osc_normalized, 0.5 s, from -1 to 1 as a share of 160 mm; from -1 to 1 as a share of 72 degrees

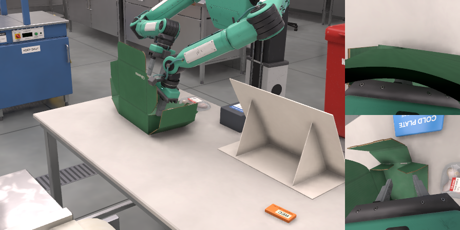R 469 -31 154, 35 4 -94, -93 -10 -35, 52. L 583 237 89, 22 -20 -95, 4 -98 22, 0. Base. Camera 1316 1728 759, -43 -82 -38, -88 47 1

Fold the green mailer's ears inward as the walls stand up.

[0.114, -0.004, -0.227, -0.001, 0.001, -0.021, 0.05, 0.000, 0.000, 0.000, 0.000, 0.000, 0.000, 1.00, 0.000, 0.000, 0.000]
